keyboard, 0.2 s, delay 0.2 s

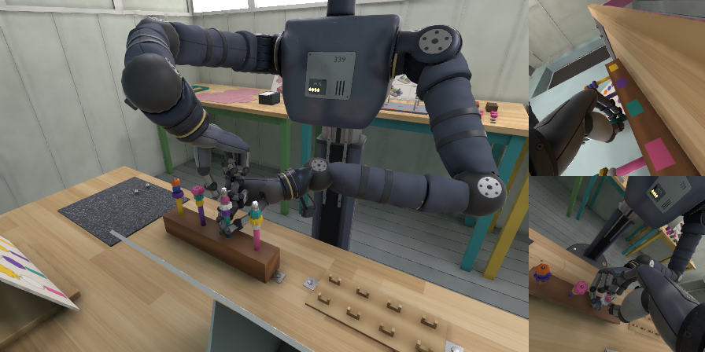R -82 256 454, 3 100 -7, 66 4 75, 21, tips 15 29 124, 23 65 125, 6 65 125, -10 39 64, -22 40 58. L -83 342 448, -54 25 -80, 83 0 -56, 0, tips 15 -39 123, 24 -54 125, 6 -49 125, -10 -43 56, -22 -42 51. Base. Camera 407, -1 46 89, 100 3 0

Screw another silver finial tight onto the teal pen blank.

R> d1 q23 j2 ring 0 1 0 little 1 0 0
